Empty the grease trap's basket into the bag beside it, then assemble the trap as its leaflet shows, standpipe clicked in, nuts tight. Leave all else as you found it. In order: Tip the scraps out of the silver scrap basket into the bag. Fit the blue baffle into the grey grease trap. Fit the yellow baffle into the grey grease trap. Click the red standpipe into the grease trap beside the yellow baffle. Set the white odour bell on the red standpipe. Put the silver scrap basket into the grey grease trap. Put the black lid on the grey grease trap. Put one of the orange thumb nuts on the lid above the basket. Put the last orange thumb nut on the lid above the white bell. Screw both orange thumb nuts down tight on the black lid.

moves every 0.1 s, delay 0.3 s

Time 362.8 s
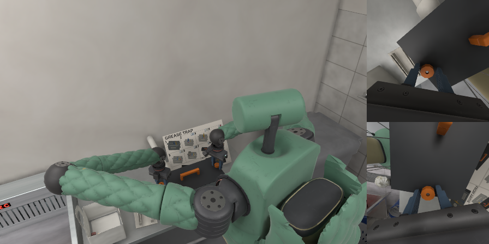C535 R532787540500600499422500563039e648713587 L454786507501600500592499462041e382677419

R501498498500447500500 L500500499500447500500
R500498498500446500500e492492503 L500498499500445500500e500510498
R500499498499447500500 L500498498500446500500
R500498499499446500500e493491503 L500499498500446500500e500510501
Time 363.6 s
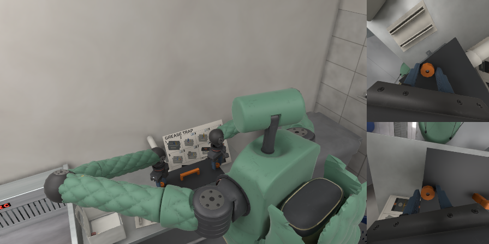C535 R532787541500600499436500423039e645705590 L454786507501600500540500592041e381684415

R500499498500447500500 L501499498499447500500
R500498499500447501500 L501499498500446500500e500510500
R500499498499447500500 L500499498500446500500
R500498499499446500500e492490503 L500498499500446500500e501510499
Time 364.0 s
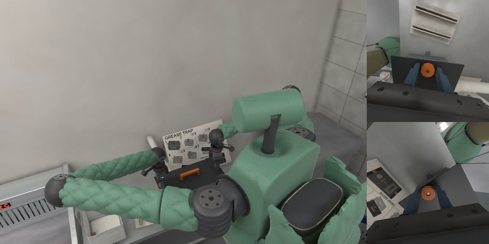C535 R532787541501600499512499401039e644701590 L454786507501600500460500592041e381687414

R500498499500446500500 L500499499500446500500
R500498498500446500500 L500499499500446500500e501511501
R500499498499446500500 L500500498499446500500
R500499499499447501500e493490502 L500499499500446500500e501512500
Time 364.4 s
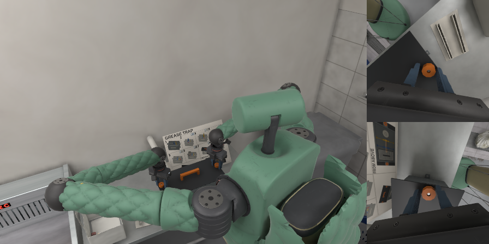C535 R532787541500600499580499440039e642697591 L454786507501600500406501535041e380691413

R501499499500446500500 L501499499500446500500
R500498498500447500500 L500498499500447500500e501509501
R500498498499446500500 L500499498500446500500
R500498499499447500500e492490502 L500499498500446500500e501510500
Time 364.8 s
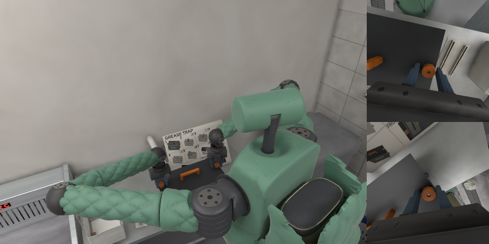C535 R532787541500600499599500517039e641693592 L454786507500600500411500455041e380696411

R500499499500446501500 L500499499500445500500
R500499499500446501500e491490502 L500499499500446500500e501509501
R500499499500446500500 L501499498500447500500
R500498499499458500500 L500498499500457500500
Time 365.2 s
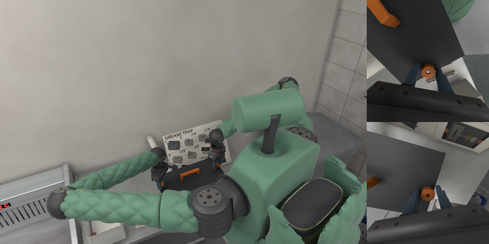C535 R532787541501600499556500583039e639689592 L454786507500600500471500404041e380699410

R500498498499478500500 L500500498500477500500
R501499498500494500500 L500499499500494500500
R501499499
hold
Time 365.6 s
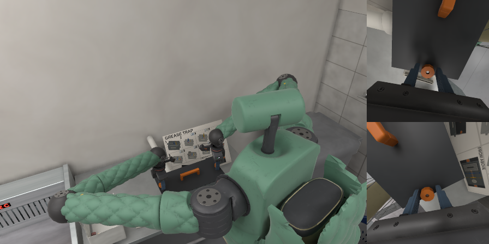C535 R532787541500600499484501599039e637685593 L454786507501600500545500411041e380703409

R500499499500500500460 L501499499500501500460
hold
hold
hold
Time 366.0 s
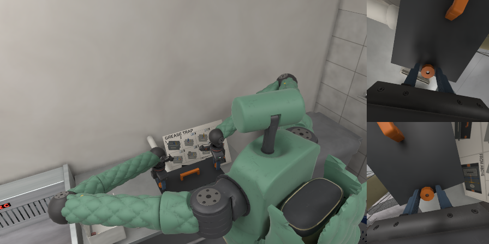C535 R532787541500600499478501598039e637685593 L454786507501600500550499413041e380704408

hold
hold
hold
hold
hold
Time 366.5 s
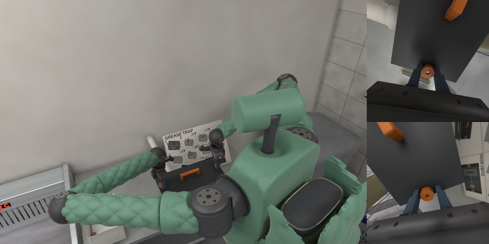C535 R532787541500600499478501598039e637685593 L454786507501600500549499413030e380704409

hold
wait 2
R500498500501511500500 L500498498500510500500
R500498500501532500500e498505500 L500498498501531500500e500495503
R500498500501547500500 L500498499501547500500
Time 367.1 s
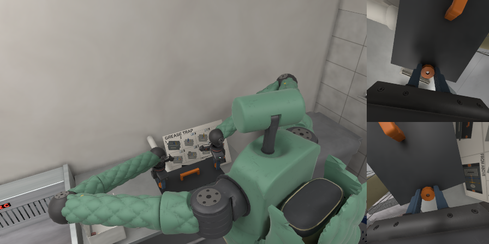C535 R532787540500600499478501598030e637685593 L454786507501600500549499413030e380704409

R500498500501553500500 L500499499501553500500e500491506
R500499500501554499500 L500499499501555500500
R500499500501554499500e497509500 L500499500501555500500e500490506
R500499499502554499500 L500499500501554499500
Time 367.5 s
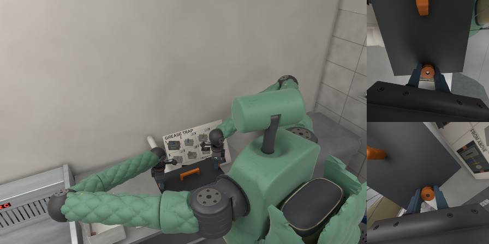C535 R532787540500600499529501596030e638687593 L454786507501600499501499400030e380702409

R499499499502553499500 L500499501501554499500
R499499499501553499500e498510500 L500499501501555499500e500492506
R499499499501553499500 L501499501502555499500
R499499499501554499500 L501499502502555499500e501493506
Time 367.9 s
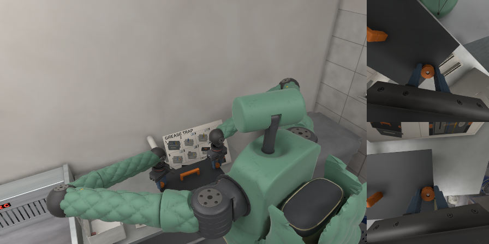C535 R532787541500600499590501545030e640691592 L454786507500600499428499430030e380697411

R499499499501554499500 L501499502501555499500
R499499499501553499500e496509500 L502499502501554499500e501493508
R498499499501554499500 L502499502501555498500
R498499499501554499500 L503499502501555498500e501491507
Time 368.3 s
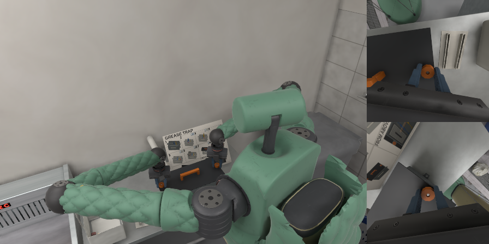C535 R532787541500600499594500466030e642696591 L454786506500600499400500505030e380693412

R498499499500553500500 L503499501501554499500
R498499499500553500500e497507500 L504499501501555499500
R498499499500553500500 L504499501501554499500
R497499500501553500500 L504499500500554499500e501493507
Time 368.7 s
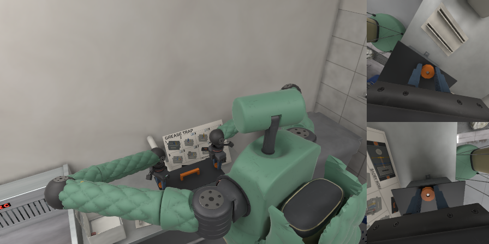C535 R532787541501600500540500408030e644700591 L453786507500600500435500576030e380689413

R497499500501554500500 L504499500500555499500e502492509
R498499500501554501500 L504499500500555499500e501493507
R498499501502553501500 L504499499500554499500e501495506
R498499501502554500500 L504499499500555499500e502493508
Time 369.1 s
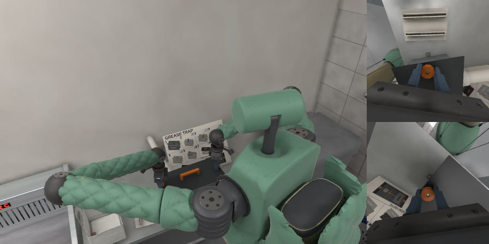C535 R532787540501600499461500408030e645703590 L453786507500600500511500599030e381685415

R498499501502553500500 L504499498500554499500e502494507
R499499501502553500500 L504499498500554499500e502496507
R499499500502554500500 L503499498500555499500e502495507
R499498499502554500500 L503499498500555499500
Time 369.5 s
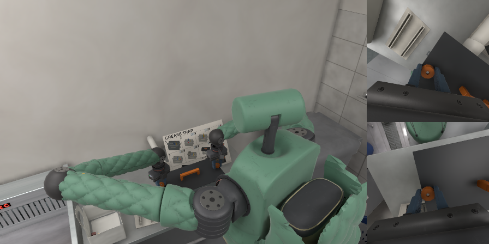C535 R532787540501600499407500464030e646707589 L453787508500600500579500561030e381681417

R499499499502554500500 L503499497500555499500
R499499499502543500500e496507500 L502499497500544499500e501496507
R499498499501522499500 L502499497500523499500
R499498500501506499500 L501499498500507499500
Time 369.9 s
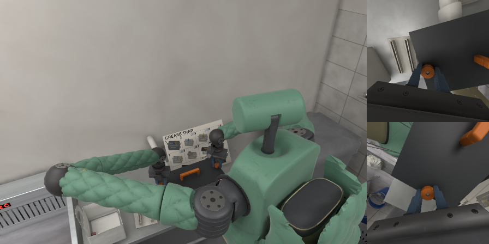C535 R532787541500600499410501544029e647712588 L454787508500600500599500483030e382678418

hold
hold
R500499498500500500500
hold
